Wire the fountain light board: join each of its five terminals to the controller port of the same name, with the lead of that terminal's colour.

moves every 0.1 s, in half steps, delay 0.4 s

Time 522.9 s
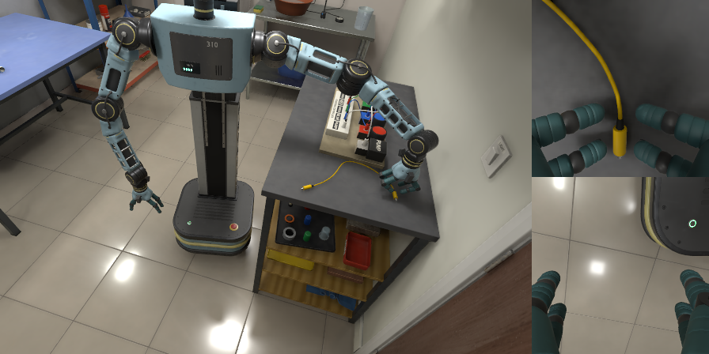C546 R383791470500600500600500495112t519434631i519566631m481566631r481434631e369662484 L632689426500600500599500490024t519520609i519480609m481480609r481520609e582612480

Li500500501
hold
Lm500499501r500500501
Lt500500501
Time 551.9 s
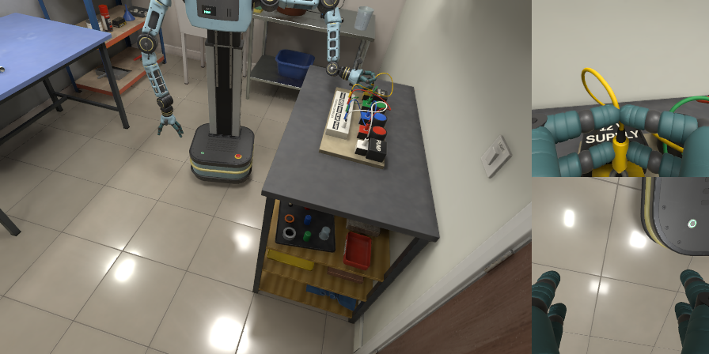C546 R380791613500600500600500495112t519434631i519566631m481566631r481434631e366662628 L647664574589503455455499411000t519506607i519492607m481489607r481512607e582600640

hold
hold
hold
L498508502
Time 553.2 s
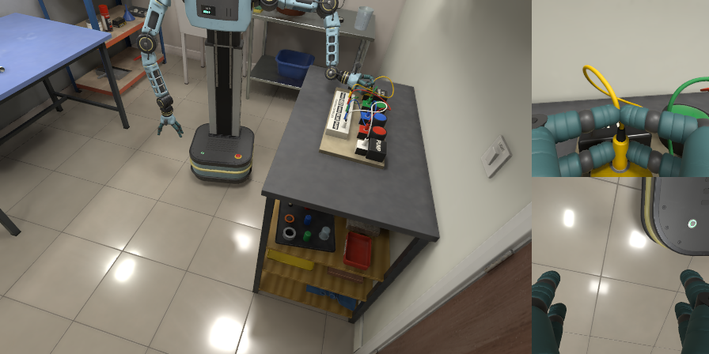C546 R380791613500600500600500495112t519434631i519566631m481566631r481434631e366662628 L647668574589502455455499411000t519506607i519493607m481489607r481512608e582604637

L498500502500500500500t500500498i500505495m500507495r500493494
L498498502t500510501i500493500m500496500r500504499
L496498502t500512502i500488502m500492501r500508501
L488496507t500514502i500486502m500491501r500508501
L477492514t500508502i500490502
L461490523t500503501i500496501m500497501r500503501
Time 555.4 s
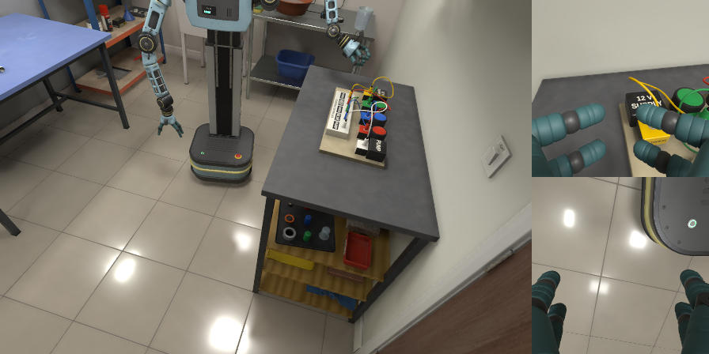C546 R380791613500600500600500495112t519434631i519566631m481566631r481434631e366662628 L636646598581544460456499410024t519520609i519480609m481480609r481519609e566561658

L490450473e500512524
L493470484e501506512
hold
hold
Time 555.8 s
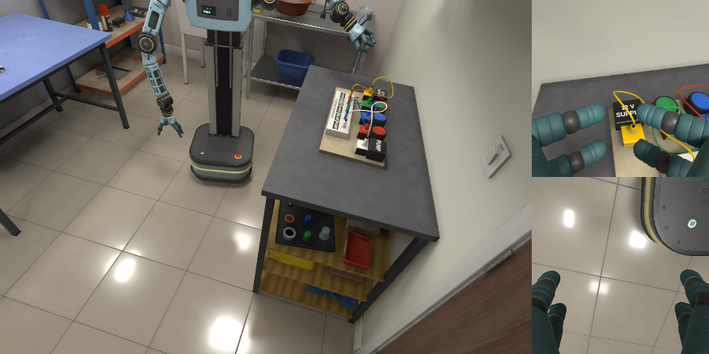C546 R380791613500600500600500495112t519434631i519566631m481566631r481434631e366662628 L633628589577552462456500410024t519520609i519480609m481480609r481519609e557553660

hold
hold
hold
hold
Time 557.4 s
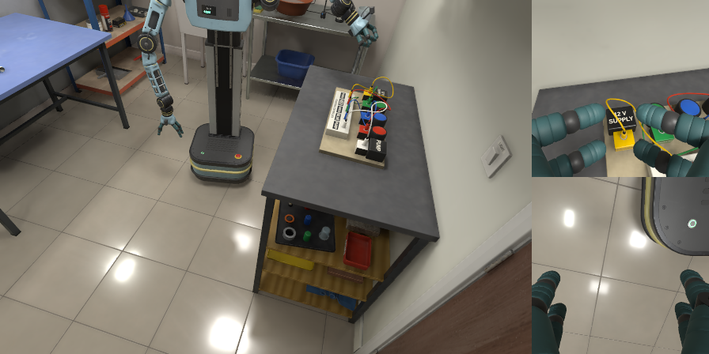C546 R380791613500600500600500495112t519434631i519566631m481566631r481434631e366662628 L632622585577552462455499410024t519520609i519480609m481480609r481519609e557555663

done
